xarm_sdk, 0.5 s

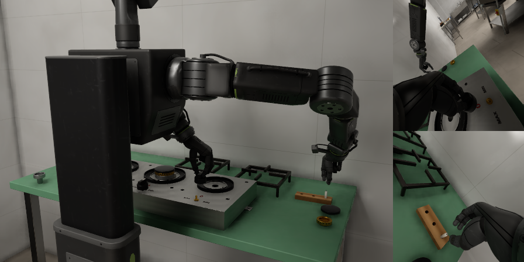R 490 -468 83, 0 0 -100, 94 35 0, 18, tips 12 24 104, 20 55 105, 5 55 105, -8 34 56, -18 33 50. L 223 -130 137, 0 0 -100, -25 97 0, 7, tips 12 -28 104, 20 -47 106, 5 -48 105, -8 -36 47, -18 -35 42. Base. Camera -734 -637 521, 86 47 -22, 48 -88 -1
right.set_servo_cartesian([490.2, -468.1, 83.0, 180.0, -0.2, 110.2])
right.set_gripper_position(191)
right.move_thumb(12.1, 24.0, 104.3)
right.move_index(19.8, 54.6, 105.0)
right.move_middle(5.3, 54.8, 105.2)
right.move_ring(-8.4, 33.8, 55.6)
right.move_little(-17.8, 32.7, 50.2)
left.set_servo_cartesian([223.0, -129.7, 137.4, -179.9, -0.2, -165.3])
left.set_gripper_position(72)
left.move_thumb(12.4, -28.4, 104.4)
left.move_index(20.0, -47.3, 105.7)
left.move_middle(5.1, -48.3, 105.2)
left.move_ring(-8.1, -35.7, 47.0)
left.move_little(-18.4, -35.4, 42.4)
base.move(0.0, 0.0, 0.0)

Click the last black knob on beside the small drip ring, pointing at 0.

right.set_servo_cartesian([490.2, -468.2, 83.0, 180.0, -0.2, 110.2])
right.move_thumb(12.1, 23.6, 104.4)
right.move_index(20.3, 53.9, 105.1)
right.move_middle(5.3, 54.9, 105.2)
right.move_ring(-8.5, 33.9, 55.0)
right.move_little(-17.6, 32.6, 50.3)
left.set_servo_cartesian([188.9, -133.6, 117.9, -179.8, 0.0, -175.2])
left.set_gripper_position(0)
left.move_thumb(14.4, -48.1, 96.3)
left.move_index(17.8, -36.5, 101.5)
left.move_middle(4.6, -39.5, 101.2)
left.move_ring(-8.2, -34.9, 47.6)
left.move_little(-18.2, -35.5, 42.4)
